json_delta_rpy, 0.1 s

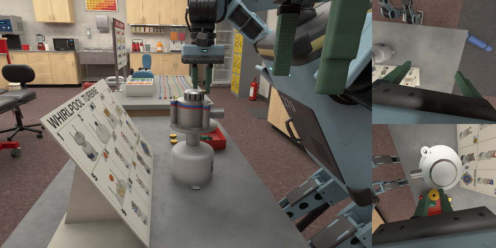R 388 3 249, 0 1 -100, 98 17 0, 25. L 295 418 348, 0 0 -100, 0 100 0, 110. Base. Camera 408 682 375, 3 -95 -32, -100 -4 1

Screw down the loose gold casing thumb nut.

{"right": {"position": {"x": 0.0, "y": 0.1, "z": 8.9}, "rotation": {"roll": -0.5, "pitch": 0.0, "yaw": 0.3}, "grip": 0.32}}
